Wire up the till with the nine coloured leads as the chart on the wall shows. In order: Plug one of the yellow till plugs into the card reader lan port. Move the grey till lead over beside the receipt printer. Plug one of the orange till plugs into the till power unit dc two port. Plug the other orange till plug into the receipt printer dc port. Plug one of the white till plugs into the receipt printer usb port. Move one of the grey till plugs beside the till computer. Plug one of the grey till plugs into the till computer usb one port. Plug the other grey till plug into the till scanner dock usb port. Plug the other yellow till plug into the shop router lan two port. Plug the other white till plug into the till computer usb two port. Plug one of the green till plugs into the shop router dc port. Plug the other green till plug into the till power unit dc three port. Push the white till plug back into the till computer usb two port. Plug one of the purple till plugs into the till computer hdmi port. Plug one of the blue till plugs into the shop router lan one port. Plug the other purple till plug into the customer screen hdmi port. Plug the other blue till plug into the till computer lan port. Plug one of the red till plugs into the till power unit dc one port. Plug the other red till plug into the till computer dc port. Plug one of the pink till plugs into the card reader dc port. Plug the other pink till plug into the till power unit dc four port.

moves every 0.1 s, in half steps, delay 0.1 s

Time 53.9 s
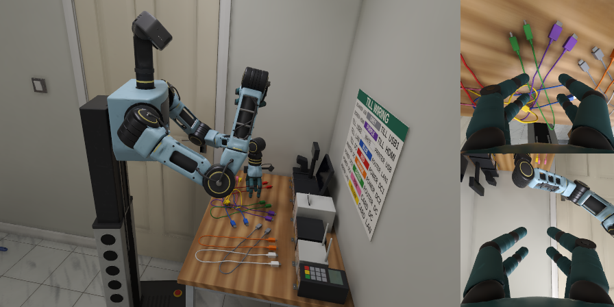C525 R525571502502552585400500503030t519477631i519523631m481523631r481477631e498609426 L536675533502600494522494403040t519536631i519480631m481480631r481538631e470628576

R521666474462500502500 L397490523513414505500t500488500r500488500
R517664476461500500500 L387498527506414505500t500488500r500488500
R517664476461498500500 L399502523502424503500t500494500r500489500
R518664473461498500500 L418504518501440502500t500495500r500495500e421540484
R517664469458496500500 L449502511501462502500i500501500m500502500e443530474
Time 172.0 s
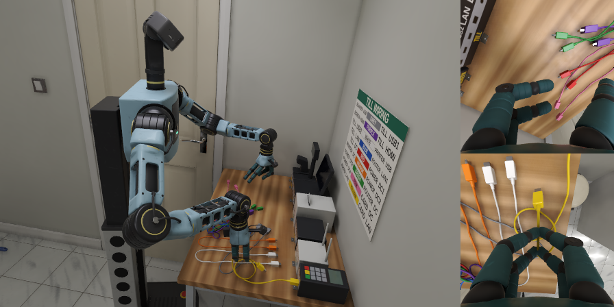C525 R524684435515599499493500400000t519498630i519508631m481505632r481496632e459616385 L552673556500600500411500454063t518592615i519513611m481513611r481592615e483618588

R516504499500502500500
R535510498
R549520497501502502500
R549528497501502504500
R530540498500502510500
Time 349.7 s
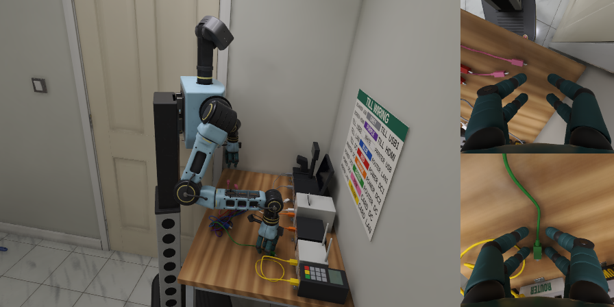C525 R549698461500600500549500587024t519480631i519520631m481520631r481480631e473638464 L513678602500600500477500597031t518523631i519476631m481477631r481523631e439630620

hold
hold
R501502502
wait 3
Rt500505500i500495500m500494500r500506500
hold
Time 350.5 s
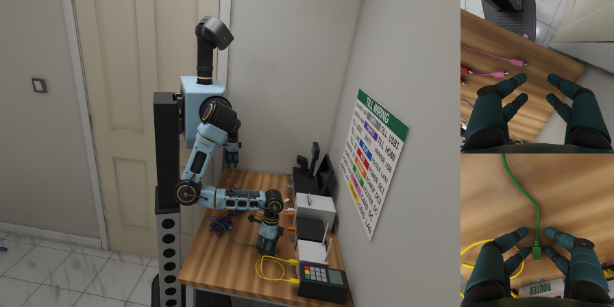C525 R550699461500600500549500587022t519481631i519519631m481519631r481481631e473638464 L513678602500600500477500597031t518523631i519476631m481477631r481523631e439630620

Rt500505500i500495500m500494500r500506500
Rt500505500i500495500m500494500r500506500
Rt500505500i500495500m500494500r500506500
Rt500505500i500495500m500499499r500501499
Rt500505500i500495500r500501499
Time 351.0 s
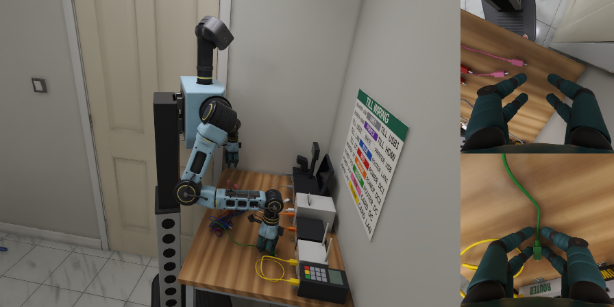C525 R550698461500600500549500587005t519490631i519511631m481514632r481486632e473638464 L513678602500600500477500597031t518523631i519476631m481477631r481523631e439630620

Rt500505500i500495500
Rt500505500i500495500
Rt500505500i500494500
Rt500506499i500493499
Rt500505499i500494499m500499500
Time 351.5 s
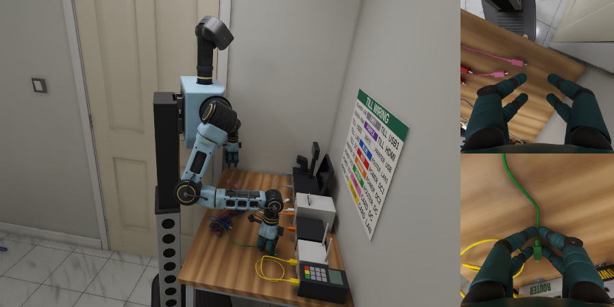C525 R550698461500600500549500587000t519493632i519508633m481515631r481486632e473638464 L513678602500600500477500597031t518523631i519476631m481477631r481523631e439630620

Rt500514493i500480490m500483493r500518492
Rt500524485i500466476m500468481r500533480
Rt500531478i500457463m500459470r500542469
Ri500458464
Ri500459465r500540470
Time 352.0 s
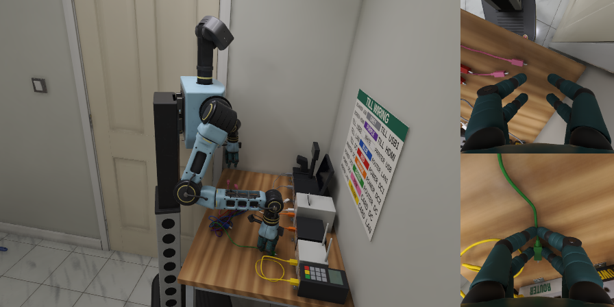C525 R550699461500600500549500587000t519496631i519506631m481513631r481489630e473638464 L513678602500600500477500597031t518523631i519476631m481477631r481523631e439630620

hold
hold
hold
R500496500
R498472501
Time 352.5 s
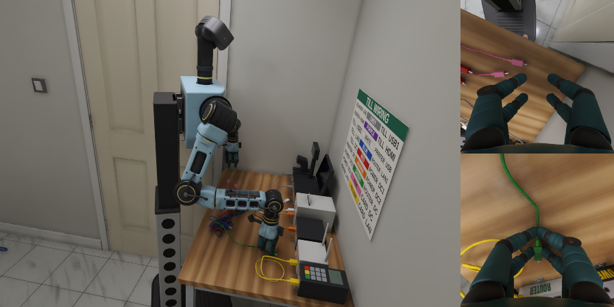C525 R550698461500600500549500587000t519496630i519506631m481513631r481490630e473638464 L513678602500600500477500597031t518523631i519476631m481477631r481523631e439630620

R499442498500498500500
R501410487500486500500e504496481
R507398471500472500500e514496464
R523436452500452500500
R540488438500440500500
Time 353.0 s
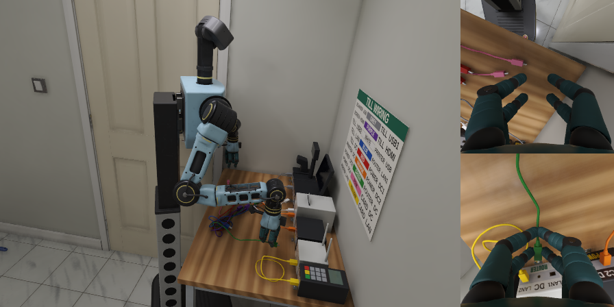C525 R551683457501600500538500593000t519496630i519506631m481513631r481490630e474637459 L512678602500600500477500597031t518523631i519476631m481477631r481523631e439630620

R552532445500450500500
R551548462500470500500
R536536482
R518520495
hold
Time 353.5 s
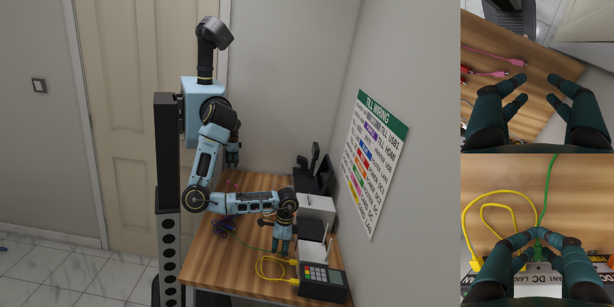C525 R559690450500600500516500599000t519497630i519506631m481513631r481490630e483637451 L513678602500600500477500597031t518523631i519476631m481477631r481523631e439630620

hold
R500500500
hold
R506500501499500503500
R514500500501502509500
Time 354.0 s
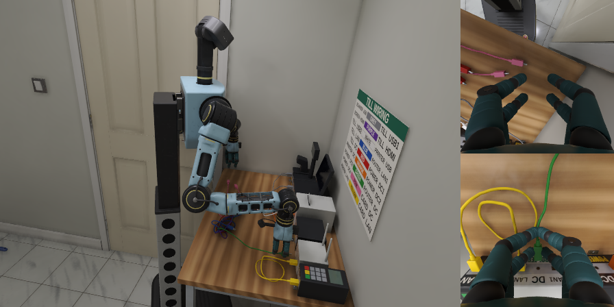C525 R560690450500600500516500599000t519497630i519506631m481513631r481490630e483637451 L513678602500600500477500597031t518523631i519476631m481477631r481523631e439630620

R522498500501502512500
R525498497501502509500
R520498498
R517498496
R513498498
